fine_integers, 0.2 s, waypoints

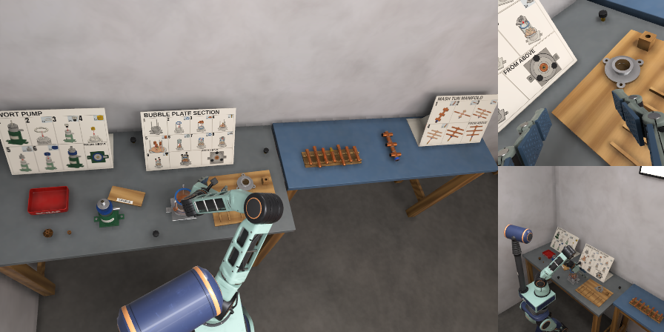R 522 -92 145, 57 -47 -68, -61 -79 4, 82. Base. Camera -142 161 1598, 44 -25 -86, -20 -96 18
52233,-9226,14522,25063,-8250,10824,8198,0,0,0

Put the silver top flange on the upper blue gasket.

53468,-13661,12720,26298,-6694,10821,8197,0,4,0
